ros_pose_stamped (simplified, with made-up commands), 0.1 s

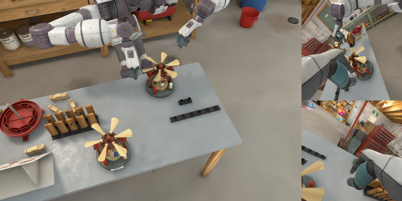R 655 -204 272, 4 -1 -100, 96 -27 4, 7, tips 21 39 154, 23 78 155, 9 54 93. L 568 161 284, 7 -5 -100, -22 97 -6, 7, tips 21 -38 153, 23 -77 155, 9 -55 93. Base. Camera 1475 -479 1299, -50 23 -83, 42 91 0
right_pose: {position: {x: 0.6548, y: -0.2044, z: 0.2722}, orientation: {x: 0.797, y: 0.603, z: 0.014, w: 0.017}}
right_gripper: {position: 0.0072}
right_thumb: {thumb_x: 0.0214, thumb_y: 0.0386, thumb_z: 0.1536}
right_index: {index_x: 0.0235, index_y: 0.0780, index_z: 0.1551}
right_middle: {middle_x: 0.0086, middle_y: 0.0544, middle_z: 0.0926}
left_pose: {position: {x: 0.5684, y: 0.1606, z: 0.2842}, orientation: {x: -0.112, y: 0.993, z: -0.026, w: 0.031}}
left_gripper: {position: 0.0072}
left_thumb: {thumb_x: 0.0214, thumb_y: -0.0385, thumb_z: 0.1534}
left_index: {index_x: 0.0235, index_y: -0.0774, index_z: 0.1546}
left_middle: {middle_x: 0.0089, middle_y: -0.0547, middle_z: 0.0928}
base: {forward: 0.0000, left: 0.0000, turn_left: 0.000}

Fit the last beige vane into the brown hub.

right_pose: {position: {x: 0.6548, y: -0.2040, z: 0.2720}, orientation: {x: 0.797, y: 0.603, z: 0.013, w: 0.018}}
right_gripper: {position: 0.0068}
right_thumb: {thumb_x: 0.0216, thumb_y: 0.0387, thumb_z: 0.1536}
right_index: {index_x: 0.0230, index_y: 0.0785, index_z: 0.1544}
right_middle: {middle_x: 0.0086, middle_y: 0.0544, middle_z: 0.0928}
left_pose: {position: {x: 0.5635, y: 0.2187, z: 0.2840}, orientation: {x: -0.239, y: 0.970, z: -0.024, w: 0.020}}
left_gripper: {position: 0.0075}
left_thumb: {thumb_x: 0.0216, thumb_y: -0.0385, thumb_z: 0.1535}
left_index: {index_x: 0.0235, index_y: -0.0784, index_z: 0.1546}
left_middle: {middle_x: 0.0089, middle_y: -0.0547, middle_z: 0.0925}
base: {forward: 0.0001, left: 0.0000, turn_left: 0.000}
